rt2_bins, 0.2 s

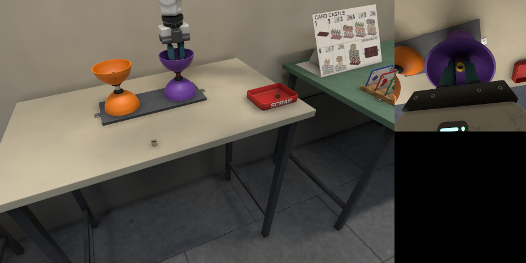R 821 114 140, 0 0 -100, -6 -100 0, 24. Base. Camera 20 346 461, 74 -27 -61, -38 -93 -5

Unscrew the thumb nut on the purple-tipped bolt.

0 128 128 128 128 129 213 255 128 128 128
